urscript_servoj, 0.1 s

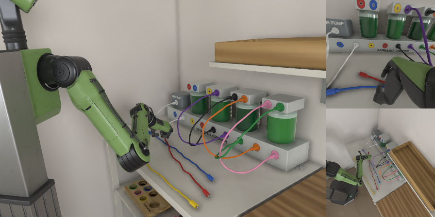R joints -6 32 119 -80 92, 471 -348 29, 42 18 -89, 36 -93 -2, 15, tips 17 26 107, 17 67 108, 7 44 74, -10 40 66. Torso joints 736. Base. Camera -635 -637 508, 93 23 -28, 22 -97 -6
servoj([-0.1101, 0.5661, 2.0844, -1.4019, 1.6016])
rq_move(216)
set_thumb([0.017, 0.026, 0.107])
set_index([0.017, 0.067, 0.108])
set_middle([0.007, 0.044, 0.074])
set_ring([-0.010, 0.040, 0.066])
set_torso([0.736])
set_base([0.000, 0.000, 0.0000])

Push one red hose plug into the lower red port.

servoj([-0.0325, 0.5277, 2.0288, -1.3329, 1.5009])
rq_move(217)
set_thumb([0.018, 0.026, 0.107])
set_index([0.017, 0.067, 0.107])
